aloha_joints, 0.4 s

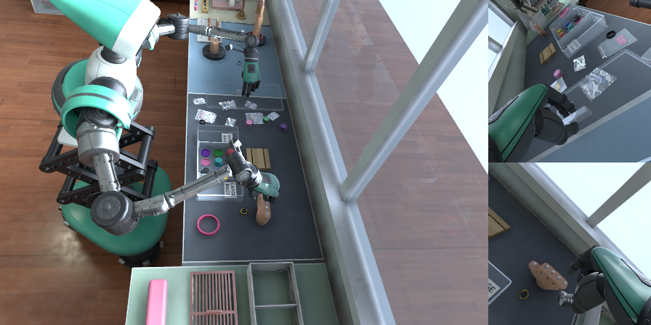R joints 78 72 -49 101 78 -70 11, 582 -337 925, 0 1 -100, 97 26 0, 20, tips 15 22 124, 15 71 125, 6 43 74, -10 40 66, -22 39 60. L joints 70 60 -52 81 107 -81 -71, 548 298 800, 1 0 -100, -9 100 0, 7, tips 15 -35 124, 23 -57 125, 6 -57 125, -10 -40 63, -21 -39 57. Torso joints 154. Base. Camera 401 -926 1827, 11 62 -78, 99 0 14
[1.214, 1.040, -0.909, 1.414, 1.869, -1.415, -1.246, 0.08, 0.015, -0.035, 0.124, 0.023, -0.057, 0.125, 0.006, -0.057, 0.125, -0.010, -0.040, 0.063, -0.021, -0.039, 0.057, 1.360, 1.252, -0.860, 1.768, 1.368, -1.229, 0.198, 0.21, 0.015, 0.022, 0.124, 0.015, 0.071, 0.125, 0.006, 0.043, 0.074, -0.010, 0.040, 0.066, -0.022, 0.039, 0.060, 0.154, 0.000, 0.000, 0.000]

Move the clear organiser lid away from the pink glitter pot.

[1.284, 1.045, -0.871, 1.433, 1.878, -1.500, -1.181, 0.00, 0.017, -0.050, 0.119, 0.022, -0.049, 0.123, 0.005, -0.050, 0.122, -0.010, -0.040, 0.058, -0.021, -0.039, 0.054, 1.360, 1.251, -0.861, 1.767, 1.367, -1.229, 0.199, 0.21, 0.015, 0.022, 0.124, 0.015, 0.071, 0.125, 0.006, 0.043, 0.073, -0.010, 0.041, 0.065, -0.021, 0.039, 0.059, 0.154, 0.000, 0.000, 0.000]
